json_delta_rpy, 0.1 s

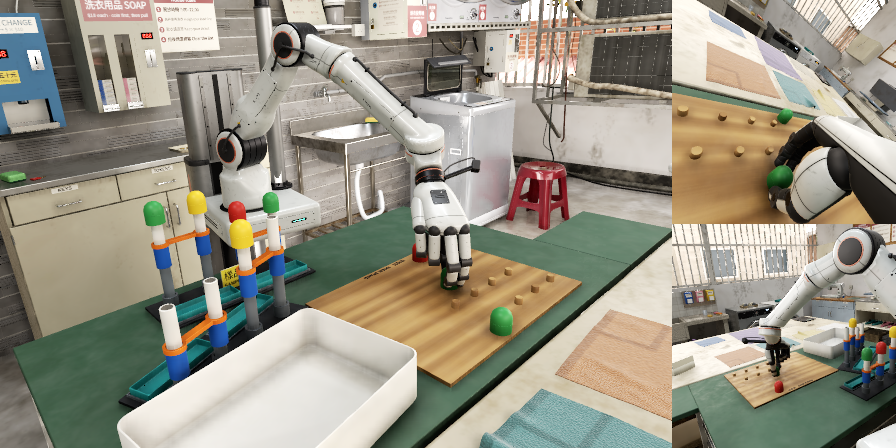R 729 200 857, 5 -2 -100, 89 -45 6, 31, tips 22 41 176, 33 93 178, 9 94 178, -14 57 93, -30 56 84. Base. Camera 1417 -451 1317, -82 46 -34, 50 86 -6

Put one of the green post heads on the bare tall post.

{"arm": {"position": {"x": -0.5, "y": -0.3, "z": 1.0}, "grip": 0.10, "thumb": {"thumb_x": 0.2, "thumb_y": 4.1, "thumb_z": -1.4}, "index": {"index_x": 0.0, "index_y": -2.4, "index_z": -0.5}, "middle": {"middle_x": 0.0, "middle_y": -2.0, "middle_z": -1.1}, "little": {"little_x": 0.3, "little_y": 0.2, "little_z": -1.0}}}
